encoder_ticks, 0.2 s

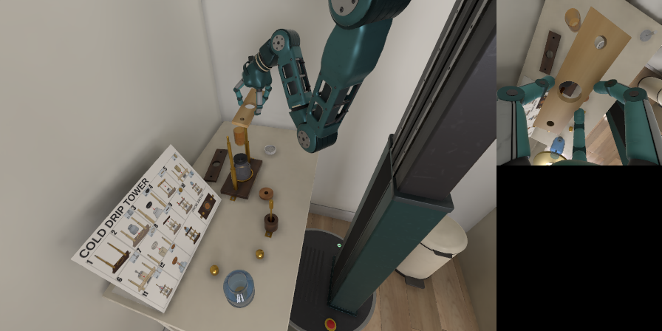R joints 42 5 141 29 -103 152, 363 -177 1047, 16 -9 -98, -99 -4 -15, 63, tips 0 -51 152, 30 17 151, -30 17 150. Torso joints 768. Base. Camera 94 513 1474, 30 -65 -70, -93 -36 -7
2525,2104,3657,2377,881,3780,63,0,-51,152,30,17,151,-30,17,150,768,0,0,2048

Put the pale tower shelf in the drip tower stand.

2408,2155,3641,2304,814,3875,48,0,-29,148,17,9,146,-17,9,146,768,0,0,2048
